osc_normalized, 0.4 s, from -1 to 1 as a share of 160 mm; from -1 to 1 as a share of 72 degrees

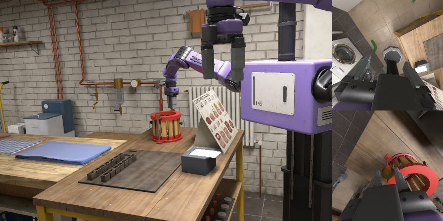R 91 -803 171, 0 0 -100, 2 100 0, 38. L 536 210 436, 0 0 -100, 0 -100 0, 94. Base. Camera 1006 772 494, -48 -86 -19, -87 49 -6

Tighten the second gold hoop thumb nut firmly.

[-0.001, -0.004, 0.001, -0.001, 0.000, 0.627, 0.19, 0.000, 0.000, 0.000, 0.000, 0.000, 0.000, -1.00, 0.000, 0.000, 0.000]
